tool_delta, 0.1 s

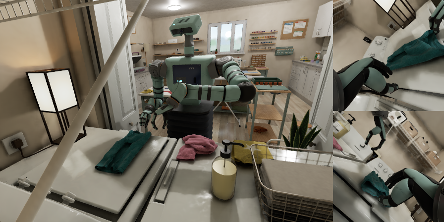R -155 409 873, -20 75 -63, -23 -66 -71, 30, tips 13 18 104, 18 60 105, 3 61 105. L -52 343 703, -11 98 -18, 92 17 37, 26, tips 13 -20 105, 18 -59 105, 3 -59 105. Base. Camera 470, -2 35 94, 100 6 0

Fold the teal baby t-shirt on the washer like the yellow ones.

R500492509500500500500t500501500i500499500m500500500 L500500500t500500500i500500500m500500500 B500500500
